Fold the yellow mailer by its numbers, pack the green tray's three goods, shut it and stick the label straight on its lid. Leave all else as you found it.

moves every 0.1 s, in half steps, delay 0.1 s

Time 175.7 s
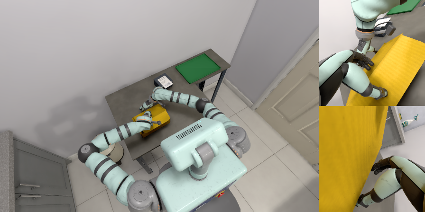C558 R463752401487595527410500457069t513499605i518580605m503581605e557709375 L474730365515599504522501402058t512496605i518424605m504426605e412676298

hold
L500500500510500503500
L499506502526498507500
L497514505535498508500t501492500i500504500m500503500
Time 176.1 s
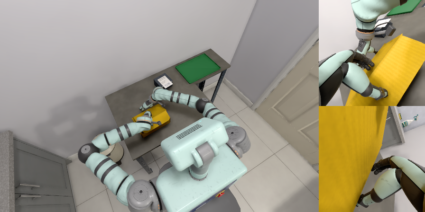C558 R463752401487595527410500457069t513499605i518580605m503581605e557709375 L475730365515599507521504402058t512497605i518426606m504426605e412677298

L495520509537500507500t501490500i500505500
L490526517526500507500t501488500i500505500m500503500
L483530530503498502500t500500499i500497500m500498501
L483524530492498498500t500501500i500495500e508496511
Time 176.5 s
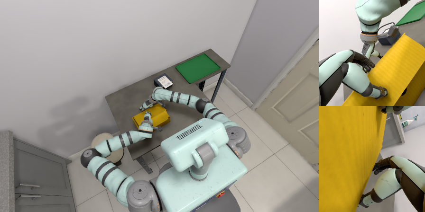C558 R463751401487595527410500457069t512498605i518580605m503581605e557709375 L473734368509595529521527406052t513494605i518430606m504429605e411687295

L493512517494500499500e503494506
Rt502501500 L499510502505500503500t499497501m500499500e501514498
Rt503501500 L504518489518502505500t498495501
Ri500501500 L510524483522502505500i500501500
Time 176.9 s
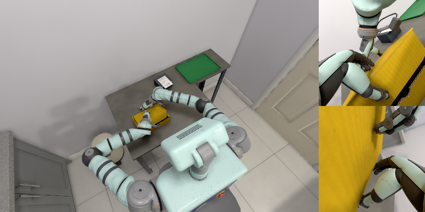C558 R463751401487595527410500457069t511499604i518579605m503581605e557708375 L471738372510596527522524406061t514500604i518426606m504426606e411687296

L510526483517502503500t498493501
Rt504500500 L508520486509502500500t498493500
hold
L502502497502500501500
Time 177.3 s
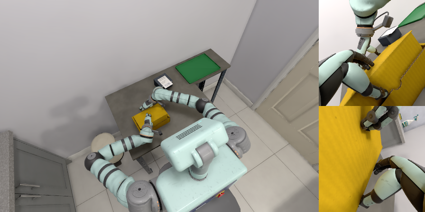C558 R463751401487595527410500457069t512499604i518580605m503581605e557709375 L473743369508592538520536409059t513496605i518425606m503424605e411696293

Lm500503500
Lm500504500
L504500497491500500500t499495500
L508498493477500496500i499503500m500505500
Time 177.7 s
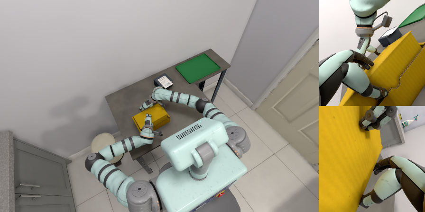C558 R463752401487596527410500457069t512499604i518580605m503581605e557709375 L473743369508592539520537409059t513496605i518425605m503423605e411697292

Rt504500501 L511500488471498495500
Rt503500501 L512506486472498493500m501507500
L512516486478498495500t500502500i500501500e507486516
L509524489486498497500t501504500i501499500m501507499
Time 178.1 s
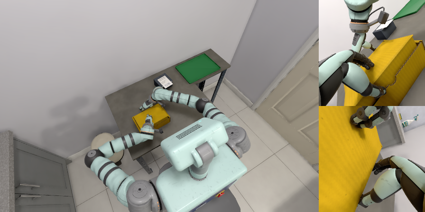C558 R463752401487596527410500457070t514498605i518580605m503581605e557709375 L474744366511597522522519404053t512491605i517427605m503423605e412692296

Rt501501500 L506522494492498498500m500505499
L502510497t501503500
Li500499500
Rt501501500 Lm499502501
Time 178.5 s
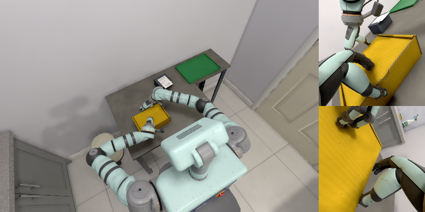C558 R463751401487595527410500457070t514498605i518580605m503581605e557708375 L476748365512598516524512404056t513495605i518426605m504427604e413692297

hold
R500480500 L500486496m499502501
R498450503t501501500 L502458492m499502501
R506434510502504505500t499505500i500494500m500494500 L490442492502510501500t500495500i500505500m500505500
R521438516500512512500t499510500i500488500m500489500 L469448494503528504500t500490500i500510500m500505500
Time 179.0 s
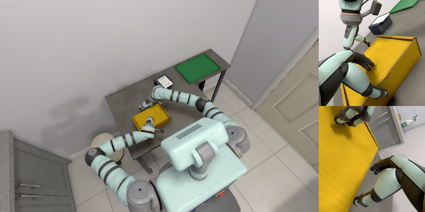C558 R463749402487596527410500457069t514499605i518580605m503581605e557706376 L476746364513598515524512404056t513495605i518426605m503428605e413690297

R541458525499524522500t499511500i500487500m500488500 L449462497504544505500m500505500
R559482538501536535500t499511500i500489500m500489500 L434474500506554506500t500496500i500505500m500504500e464446434
R572500543500542541500t499503500i500495500m500495500 L428480501508556507500t500501500i500501500m500501500e473440441
R577504543499542543500t500503500i500497500m500496500 L430482502508556507500t500494499i500505499m500503499e485428457
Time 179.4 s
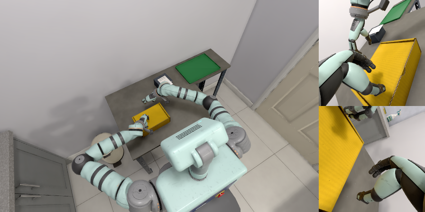C558 R470738408477592530405484474046t513510605i518567605m504568605e571708378 L465736364514598514493515401040t513487605i518435606m503434605e405679285

R569502541500540541500t500503500 L436482501506554506500t500500499i500501500m501500500e502418485
R557502534501534535500i500497500 L443482503506542506500t501489499i500507499m500504500e504444493
R549504527501528528500t500500499i500499500m500499500 L450484507508534507500t500501500i500498500m500500501
R545502525501528528500t500503500i500498500m500498500 L455488502506536506500
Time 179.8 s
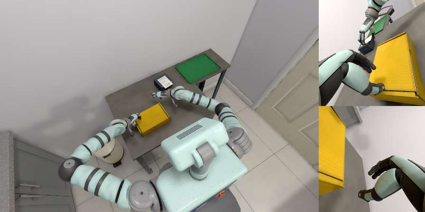C558 R484738417460583539410456501039t513513605i518564605m504565605e589720371 L451733364515598514457519412035t513484604i518438605m504436605e403664278

R555504533501534535500t500501500i500501500m500499500 L445486499504546505500m500499500
R567504540500542541500 L436482499506552506500
R574504544501546544500m500501500 L460486498506536501500
R576504545502548545500 L489494499503514499500
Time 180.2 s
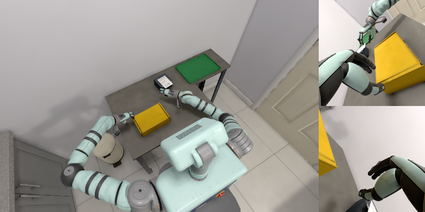C558 R496739425452572550427435523036t513515605i518564605m504563605e595734359 L438730365515598514430520431037t513485604i518436605m503436605e401676275

R578506546500548546500
R572508543501546544500
R547508526501530528500
hold
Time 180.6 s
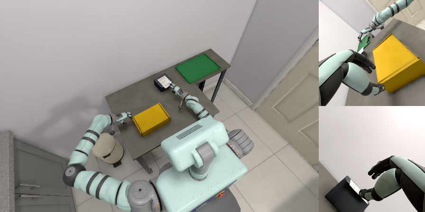C558 R510739434450557565459418540037t513515605i518564605m504564605e586748340 L436729365516598514426521436037t513486604i518436605m503436605e401677275

hold
hold
hold
hold
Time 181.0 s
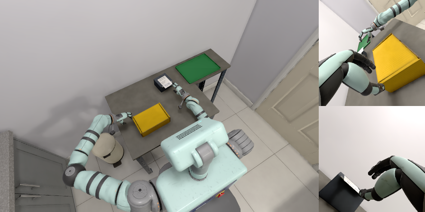C558 R514740437451553569470415544037t513515605i518564605m504564605e584749337 L436729365516598514426521436037t513486604i518436605m503436605e401677275

L502496497
hold
L501496498
L501496498
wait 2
R490516522500502500500t500505500i500495500m500495500
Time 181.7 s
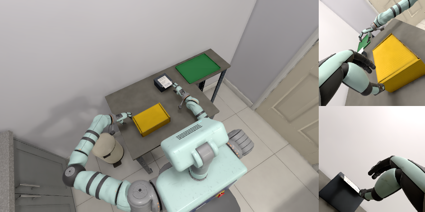C558 R514740437451553569470415544037t513515605i518564605m504564605e584749337 L436729365516598514426521436037t513486604i518436605m503436605e401677275

R477534542
R472534546i500495500m500495500
R474526543t500504500i500498500m500499500
R477514537t500501500m500499500
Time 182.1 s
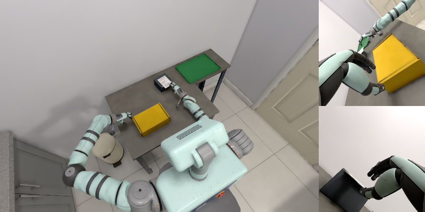C558 R511745443452553570470415544029t513518605i517560605m504560605e580746344 L436729365516598514426521436037t513486604i518436605m503436605e401677275

R481504530
R491498516
R498496503
R501496498
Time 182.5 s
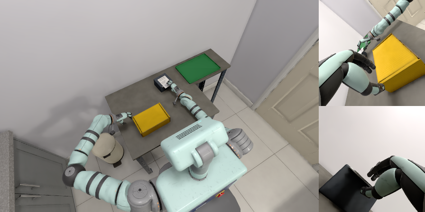C558 R506749451452553570470415544026t513520605i517559605m504559605e576742351 L436729365516598514426521436037t513486604i518436605m503436605e401677275

Rt500503500i500498500m500497500
Rt500505500i500495500m500495500
Rt500505500m500495500
Rt500505500i500495500m500495500
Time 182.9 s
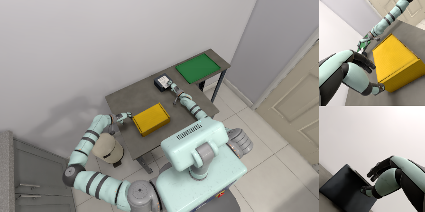C558 R506748451452553570470415544021t513523605i517556605m504556605e576742351 L436729365516598514426521436037t513486604i518436605m503436605e401677275

Rt500505500i500495500m500495500
Rt500505500i500495500m500495500
Rt500505500i500495500m500495500
Rt500505500i500495500m500495500
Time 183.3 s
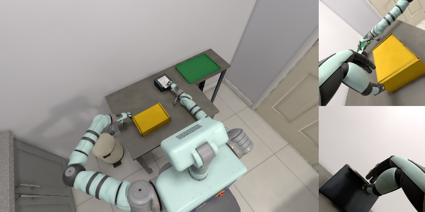C558 R506748451452553570470415544011t513528605i517551605m504551605e576742351 L436729365516598514426521436037t513486604i518436605m503436605e401677275

Rt499505500i500495500m500495500
Rt499505500i500495500m500495500
Rt500505500i500495500m500499500
Rt500507497i500496498m500497498
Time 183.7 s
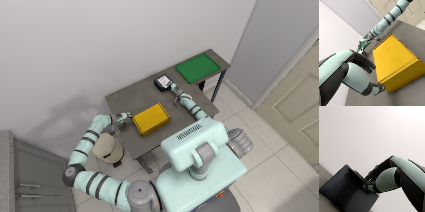C558 R506748451452553570470415544003t513531606i518546606m504547606e576742351 L436729365516598514426521436037t513486604i518436605m503436605e401677275

Rt501512495i500493496m500496497
Rt502515493i499491495m500494496
Rt501512495
Rt501510496
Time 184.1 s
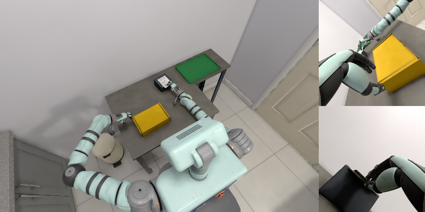C558 R506748451452553570470415543000t513535604i518546605m503547605e576742351 L436729365516598514426521436037t513486604i518436605m503436605e401677275

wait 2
Rm501493497
R501500498
Re505494507
hold
Re509492512
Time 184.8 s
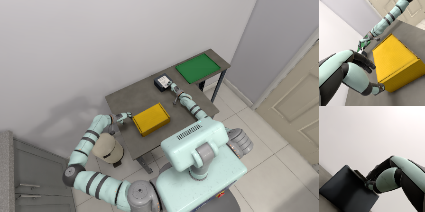C558 R505748451452553570470415543000t513535604i517546605m504547605e576742351 L436729365516598514426521436037t513486604i518436605m503436605e401677275

hold
Re516488516
Re525480525
Re531474531
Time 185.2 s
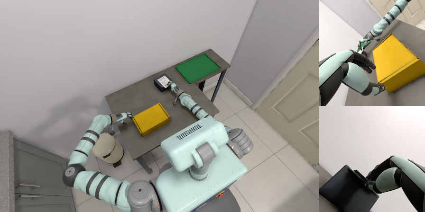C558 R505748451452553570470415543000t513535604i517546605m504547605e579740353 L436729365516598514426521436037t513486604i518436605m503436605e401677275

Re533464539
R506492494e535468531
R511478484e534486512
R519460474e539494499
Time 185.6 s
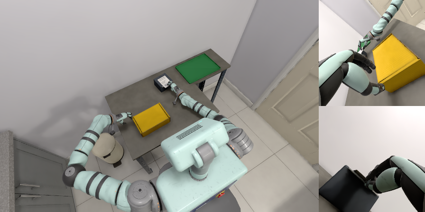C558 R506747451452553570470415543000t513536604i517546605m504546605e586734360 L436729365516598514426521436037t513486604i518436605m503436605e401677275

R523444467e550484505
R521432466e555466517
R519428465e555456521
R503436449e541462516
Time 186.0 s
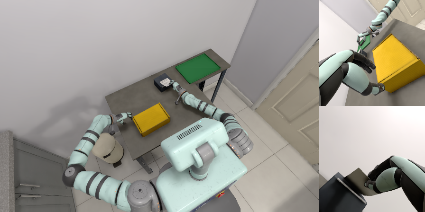C558 R510737445452553570470415544000t513536603i517545605m504544604e598730361 L437729365516598514426521436037t513486604i518436605m503436605e401677275

R481454423499502502500
R467468404499504502500
R459474397499506502500
R455478395501506503500
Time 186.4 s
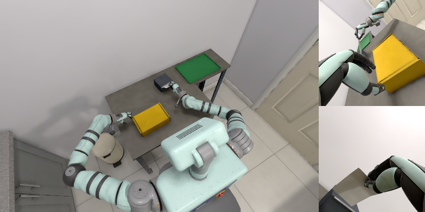C558 R507727429453553570471415545000t513536603i517545605m504544604e604726362 L436729365516598514426521436037t513486604i518436605m503436605e401677275

R457480396501504503500t501508497m500497499
R457480396498504503500e449546472
R457480396498506503500e440550464
R454480399499506502500e430548461
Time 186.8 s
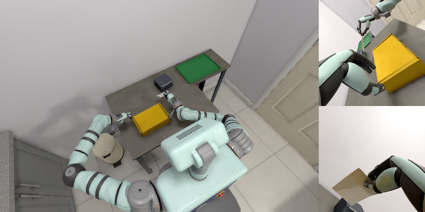C558 R497723407455553572475415547000t513536603i517544605m504545605e596734358 L436729365516598514426521436037t513486604i518436605m503436605e401677275

R450482401499504502500e422546454
R447490415
R445496435
R440502451
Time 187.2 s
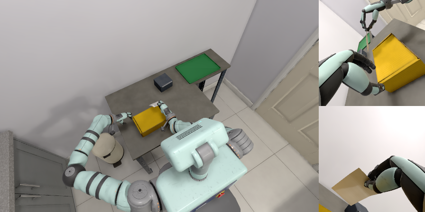C558 R488720388457553573477415548000t513536603i517544605m504545605e580744348 L436729365516598514426521436037t513486604i518436605m503436605e401677275

R438506459e435502482
R455504470500500500500e452494496
R483500486e479494504
R499498497
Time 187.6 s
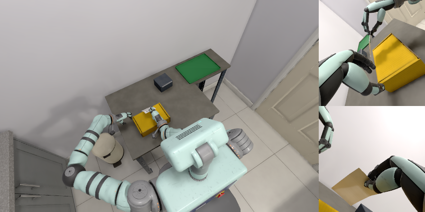C558 R473721377457553573477415548000t513536603i517544605m504545605e567745343 L436729365516598514426521436037t513486604i518436605m503436605e401677275

hold
hold
hold
hold
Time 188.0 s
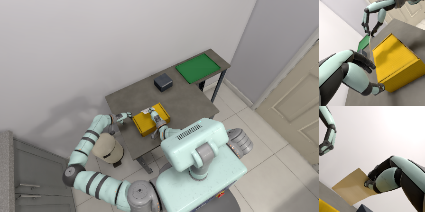C558 R473721376457553573477415548000t513536603i517544605m504545605e566745344 L436729365516598514426521436037t513486604i518436605m503436605e401677275

R504498500
hold
Ri500492497m500496498
R503496499
hold
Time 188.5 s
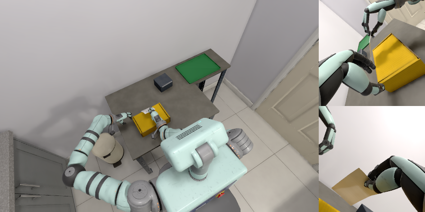C558 R473721377457553573477415548000t513536603i517544605m504545605e567745344 L436729365516598514426521436037t513486604i518436605m503436605e401677275

R503500499
R504510497502500497500
R505520496505498491500
R505524496506498490500
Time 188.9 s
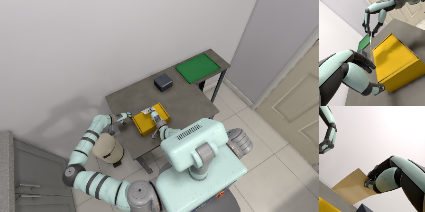C558 R473722376458553573476415548000t513536604i518544605m504544605e567745344 L436729365516598514426521436037t513486604i518436605m503436605e401677275

R504524497505498491500
R504524497
R506528494
R509534489
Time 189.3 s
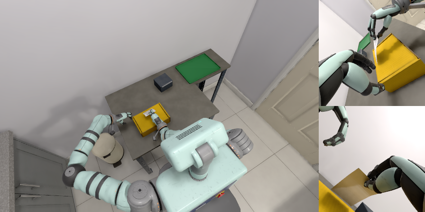C558 R474728376460553574471415544000t513536604i518544605m504544605e570746344 L436729365516598514426521436037t513486604i518436605m503436605e401677275

R512538482
R513538480
R512538482
R511534485
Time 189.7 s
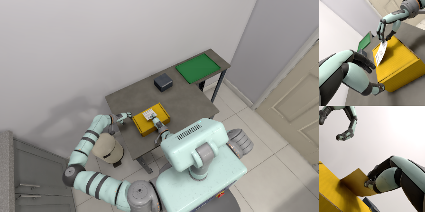C558 R476737373460553574471415545000t513536604i518544605m504544605e573748340 L436729365516598514426521436037t513486604i518436605m503436605e401677275

R509528489
R506514494
R504502497
hold
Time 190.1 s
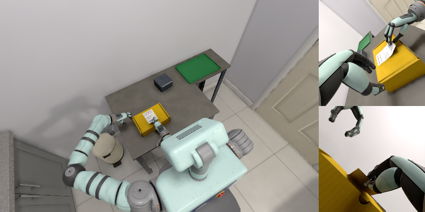C558 R477743370460553574471415545000t513535604i518544605m504544605e576749338 L436729365516598514426521436037t513486604i518436605m503436605e401677275

hold
L533510523497504505500
L563524547492508510500
L575528555490510513500
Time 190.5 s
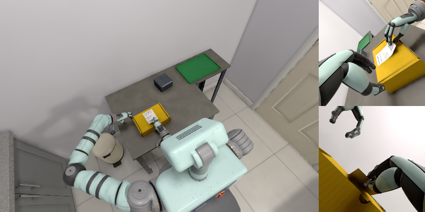C558 R477743370460553574470415544000t513535604i518544605m504544605e576749338 L439730367515598513425520437037t513486604i518436605m503436605e402678278

L575528555492510514500e545502587
L574528553493510512500e553502587
L575528551493510512500
L569528548493508512500
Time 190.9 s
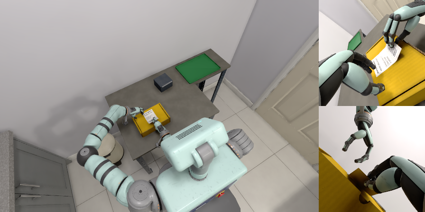C558 R477744370460553574471416545000t513535604i518544605m504544605e576749338 L454738379507600505419508442037t513486604i518436605m503436605e412679297

L561530543494506510500
L538530526
L514526508501502503500
L503514499
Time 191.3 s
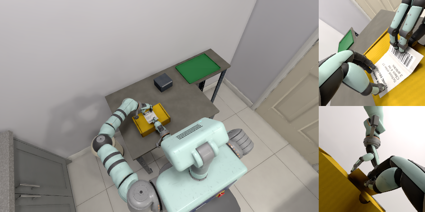C558 R477744371460553574471416545000t513535604i518544605m504544605e576749338 L466745388500600500416500446037t513486604i518436605m503436605e423682311

L499506497500500500500
hold
L499504497m500498501
L499494497i500499501
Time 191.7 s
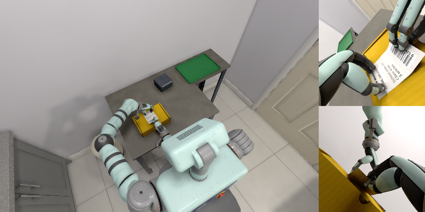C558 R477743370460553574471415545000t513535604i518544605m504544605e576749338 L467746388500600500416500446036t513486604i518436605m503437605e424684311

L501484494
L512482475e485478489
L523490458e481476485
L519506467m500501500
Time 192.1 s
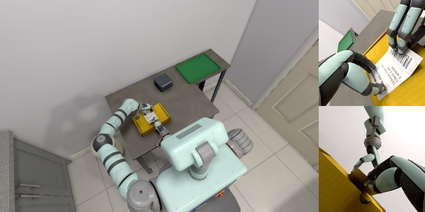C558 R477744371460553574471416545000t513535604i518544605m504544605e576749338 L468744386500600500416500446038t513486604i518435606m503435606e422681310

L508518486
L503516495
hold
hold
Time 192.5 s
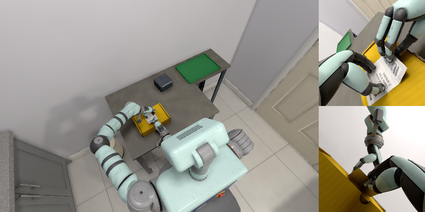C558 R477744371460553574471416545000t513535604i518544605m504544605e576749338 L470746382500600500416500446037t513486604i518436605m503436605e421680308

L499506497
hold
hold
R501492498t501505498i500496498m500498499 Li500499499m500499500
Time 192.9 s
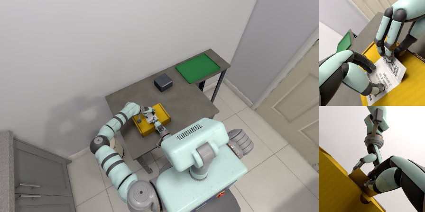C558 R477744371460553574470416545000t513535604i518544605m504544605e576749338 L470746382501600500416501446037t513486604i518436606m503436605e421681308

R500490500498500499500t500499500i500499500m500499500
R499488502490500494500i500501500m500501500
R497488505479502488500
R496488507472502484500t500500499i500502500m500502500 Lt500499501i500500501
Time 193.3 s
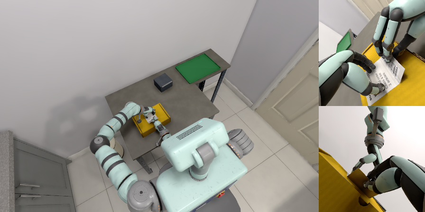C558 R477743371461557572469418548000t513533604i518544605m504544605e575749338 L470746382500600500416500446037t513486604i518436605m503436604e421681308

R495490504472500484500t500499500i500502500m500503500 Lt500493499i500504500m500501500
R497492501491500495500t500494500i500507500m500507500 Lt501487498i500507499m500503500
R500492500514500508500t500492500m500507500 Lt501486498i499509499m500504500
R500492500526498515500t500492500i500506501 Lt501493499i500506500
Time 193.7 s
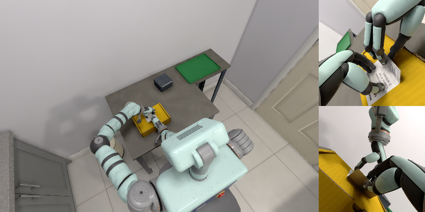C558 R476742372467570563463429560004t513530604i518547605m504547605e571748338 L470746382500600500416500446032t513482604i518438605m503436604e421681308

R499492502530498517500t499494500 Lt500501500i500500501m500502500
R498492503524500514500 Lt499512502i500493501m500499501
R497492505519500511500i500501500 Li500491501
R497494505512498507500t499500500 Li500490501m500498502
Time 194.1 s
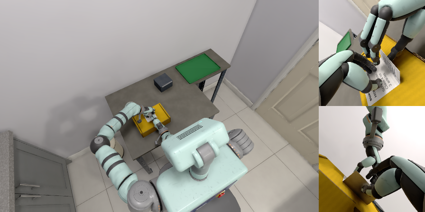C558 R476740373460553575471415545017t513522604i518553606m504552605e574748339 L470746382500600500416500446024t513477603i518442605m503437604e421681308

R498494503505498503500 Lt500507501i500492501
R503486499502500501500t500502500 Lt500507500i500494500m501498501
R506480494t500503500
R506474490498500499500t500506499 Lt499505500
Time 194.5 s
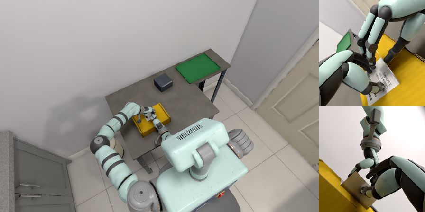C558 R475739374458547577473412539021t513519605i518553605m504552605e574748340 L470746382500600500416500446036t513484604i518434606m503437605e421681308

R508472486495500497500t499510499
R506480490t500513498 Li500499501
R503488495t500514498 Li501500501m499500500
R502494497t500513497 Lt500499500m499501500
